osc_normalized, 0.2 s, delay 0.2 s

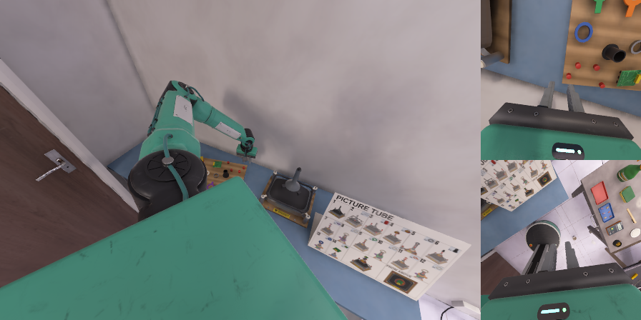R 455 -290 540, 1 0 -100, 17 -99 0, 18. L 474 621 118, 11 9 -99, -66 75 0, 26. Base. Head 59 47. Camera 96 69 844, 35 58 -73, 86 -52 0

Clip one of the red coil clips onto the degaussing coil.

[0.000, 0.000, 0.000, 0.000, 0.000, 0.000, 0.67, 0.004, 0.055, -0.141, 0.005, -0.008, 0.009, 0.53, 0.000, 0.000, 0.000, 0.000, 0.000]
